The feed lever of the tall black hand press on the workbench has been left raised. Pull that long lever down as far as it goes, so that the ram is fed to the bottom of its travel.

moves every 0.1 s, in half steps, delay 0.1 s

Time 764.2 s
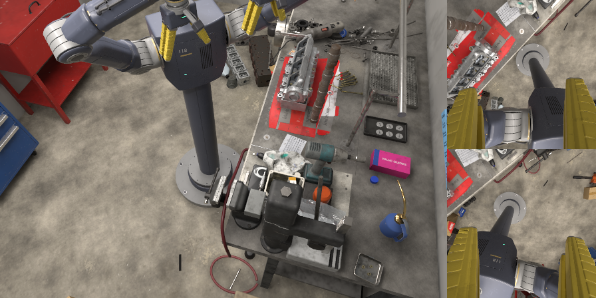C557 R463663450500600500415500447110e385638433 L527673490500600500415500447110e593648533

hold
R511502491501506497500
R530504473501516493500
R547508454504524489500
R559510442504530485500
R564512438503534483500
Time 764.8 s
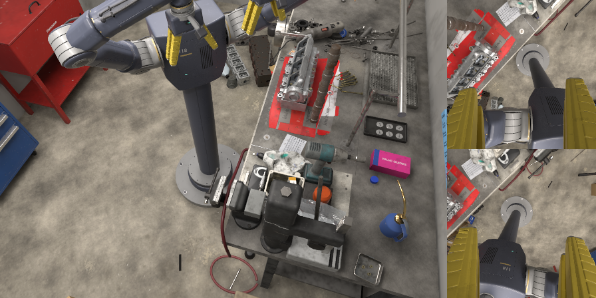C557 R473665440509600502407509464110e390642429 L527673490500600500415500447110e593648533

R566512437503536483500
R568512436503536483500
R568512436503536483500
R566512437503534483500
R566514437501534484460
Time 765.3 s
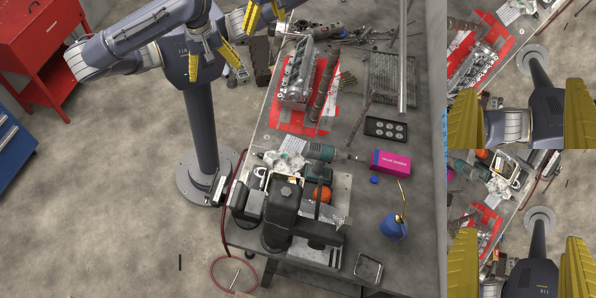C557 R491668424523597501403523496110e400649422 L527673490500600500415500447110e593648533

R568516436501536484460
R568516436502536481460
R568516436502536481500
R566516437502536481460e540536477
R567518439503536483460
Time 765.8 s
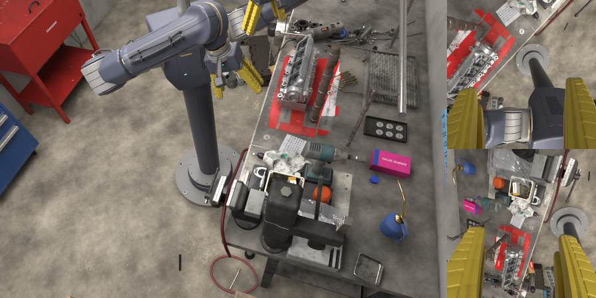C557 R509672407537593494411537528077e410657416 L527673490500600500415500447110e593648533

R566520437503536483462
R564522438502534481500
R564522438501536482500
R564524438501536484500
R565524440503536483500
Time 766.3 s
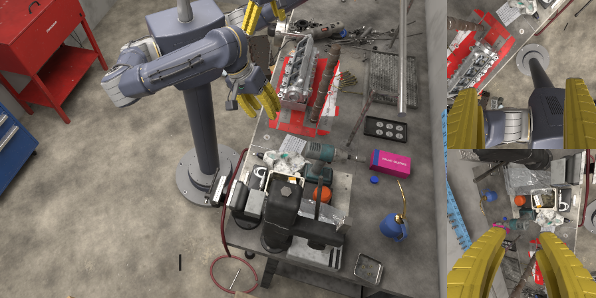C557 R527679391546587484431546556047e422665413 L527673490500600500415500447110e593648533

R564528438502536481500
R562530439501536482500
R563534441501536484500
R561538441503536483500e553544496
R559540442502534481500
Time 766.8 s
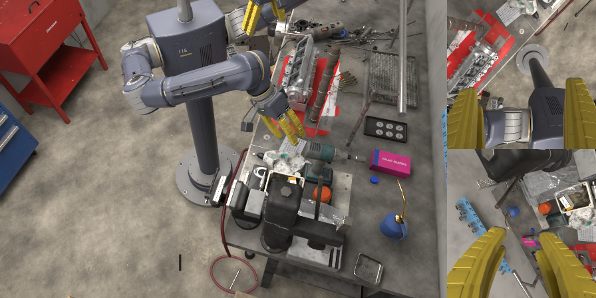C557 R542687377551582472457552574047e436675413 L527673490500600500415500447110e593648533

R558544443501536482500
R557548446501536484500
R556552448503536483500
R553556447502536481500
R549560449501536482500
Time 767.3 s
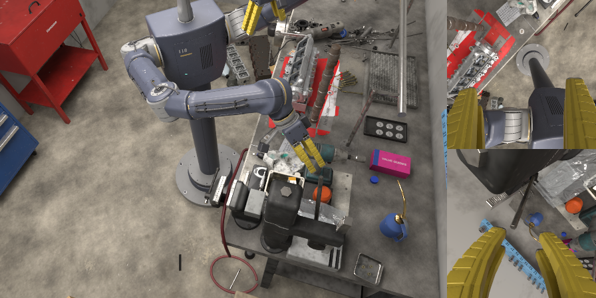C557 R556700362551575459491552585047e450686415 L527673490500600500415500447110e593648533

R543554459500526487500
R534544469499514494500
R522532477
R517522484
R509512491
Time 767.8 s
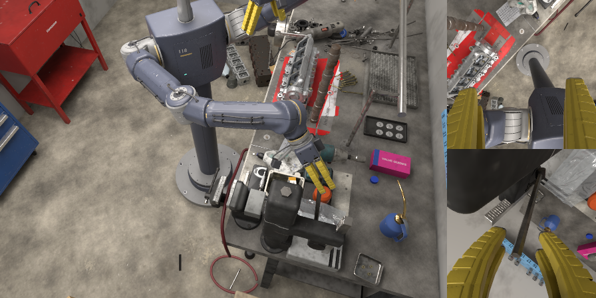C557 R565711354550573453505552585047e461693419 L527673490500600500415500447110e593648533

hold
hold
R502502499500500500472
R503504503500498500500
R500510520497492499500
R496518539495486498500
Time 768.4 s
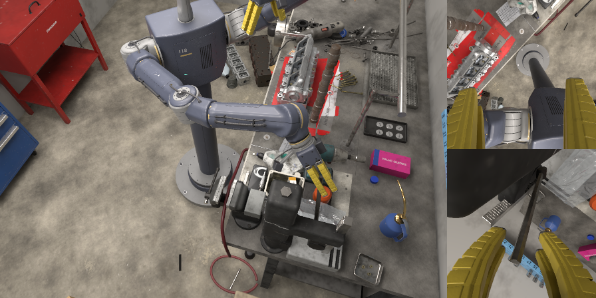C557 R566712355551572453504552585045e460694418 L527673490500600500415500447110e593648533

R491532557491478500500
R490542570490472502500e434542456
R489550573486468504500
R489552567485468505500
R490556560484468507500
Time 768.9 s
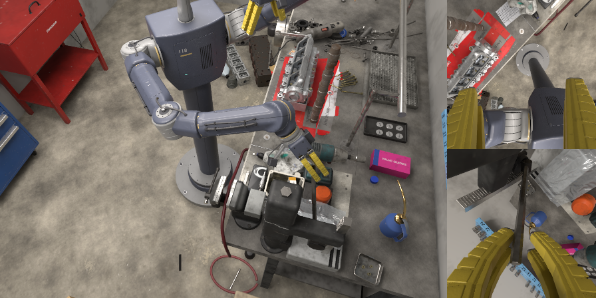C557 R563723372561568458483563576020e443704407 L527673490500600500415500447110e593649533

R490560555482468508500
R490562551480468509500
R489564544479470512500
R491566539479472512500
R492570535479472512500
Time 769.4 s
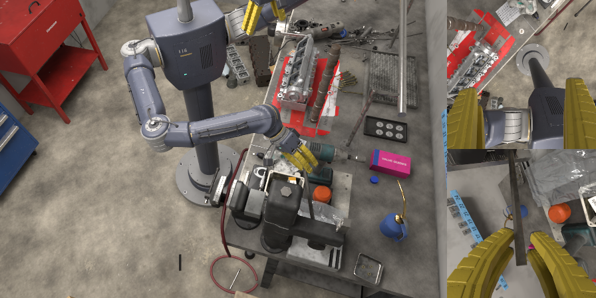C557 R560738384566566463460572557020e435712403 L527673490500600500415500447110e593648533

R491570528479472512500
R493570523477474513500
R492572517477474513500
R494572511477474513500
R494572507478474514500
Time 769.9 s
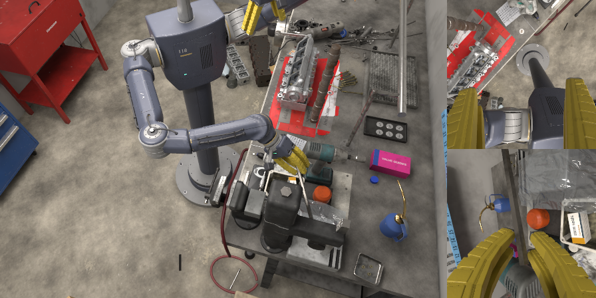C557 R558757391568565466441576528020e432719402 L527673490500600500415500447110e593648533

R495570502476474515500
R495566498475476513500
R495566494477476513500
R497556493481480511500
R499540492484484509500
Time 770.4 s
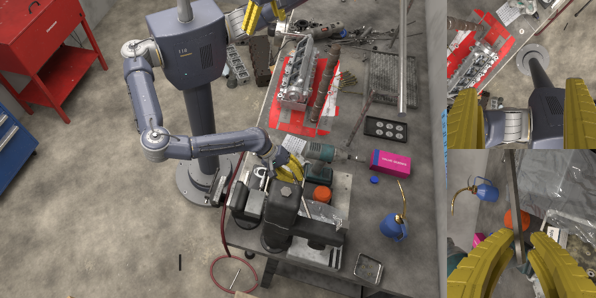C557 R557776390568566467429570495020e432725402 L527673490500600500415500447110e593648533

R499526494490490507500
R498520495494494505500
hold
R497506497500500500500
R497502497
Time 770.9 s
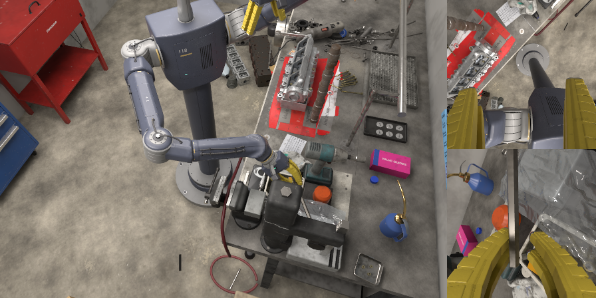C557 R557780390567566467427567486019e433725402 L527673490500600500415500447110e593648533

hold
R497502497502502499522
hold
hold
hold
hold
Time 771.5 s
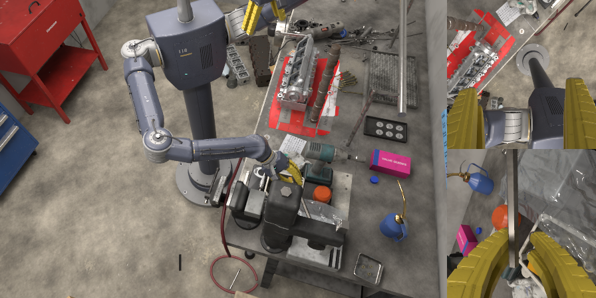C557 R557780389567566467427567486029e432726402 L527673490500600500415500447110e593648533

hold
hold
R500500500
R498496501
R494482507
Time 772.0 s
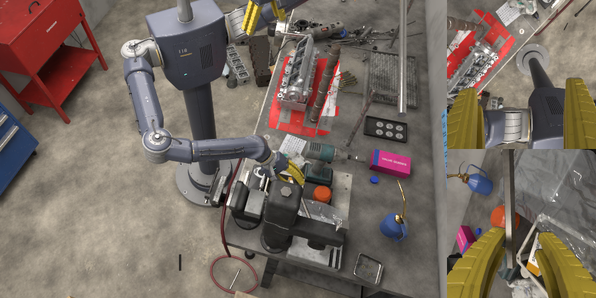C557 R557780389568566467427568487045e432726402 L527673490500600500415500447110e593648533

R489462514500500500540
R480436520500500500540
R472418526500500500540
R470410525500500500540
R471410524501500502540
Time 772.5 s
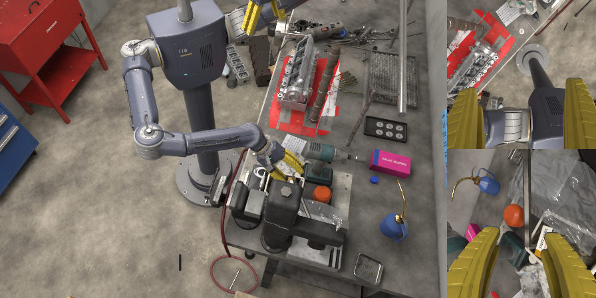C557 R551763395568566467428568486076e426714400 L527673490500600500415500447110e593648533

R473408519501500502534
R476408515
R483416510
R488430508
R495460504
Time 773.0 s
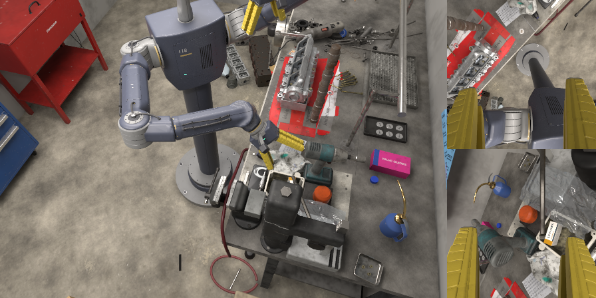C557 R545740399567566467427567486110e421697401 L527673490500600500415500447110e593648533

R498486501
hold
hold
hold
hold
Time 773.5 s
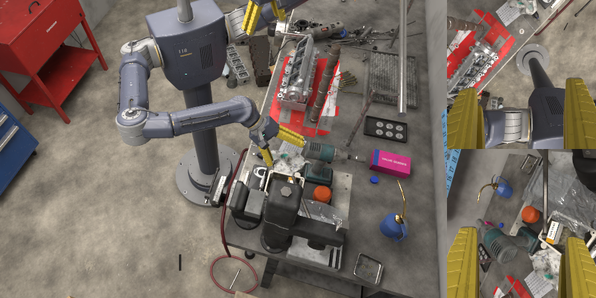C557 R545739399567566467427567487110e421696401 L527673490500600500415500447110e593648533

hold
hold
hold
hold
hold
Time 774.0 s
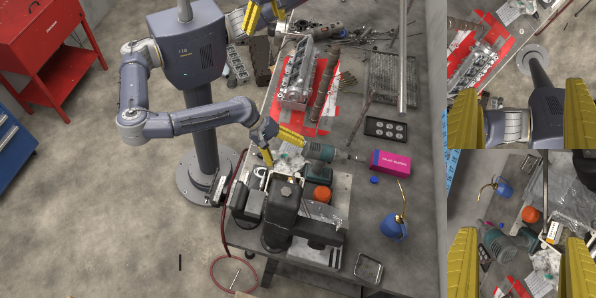C557 R545739399567566467427567487110e421696401 L527673490500600500415500447110e593648533

done
